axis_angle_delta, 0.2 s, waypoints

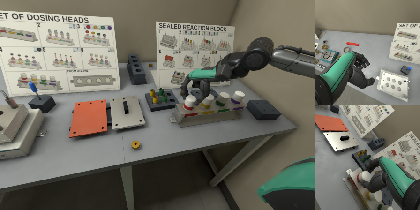R 449 -330 105, 1 0 -100, 95 30 1, 28, tips 14 24 124, 24 67 125, 7 67 125, -10 43 56, -22 41 51. L 615 380 336, -5 -36 -93, -84 -48 23, 44, tips 15 -17 124, 21 -76 125, 4 -76 125, -12 -76 122, -28 -78 110. Base. Head -26 30. Camera 181 -39 391, 64 -38 -67, -43 -90 10

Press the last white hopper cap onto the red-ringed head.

right position: 0.0 0.0 -0.2; rotation: -0.40 0.92 -0.06 0.1; gripper: 3.2; thumb: 0.0 -0.2 0.0; index: 0.0 0.3 0.0; middle: 0.1 0.3 0.0; ring: 0.0 -0.1 0.0; little: 0.0 0.0 0.0
left position: 0.0 0.0 0.0; gripper: 4.4; thumb: 0.0 0.1 0.0; middle: 0.0 0.0 0.0; ring: 0.0 0.0 0.0; little: 0.0 0.0 0.0
base: 0.0 0.0 0.0
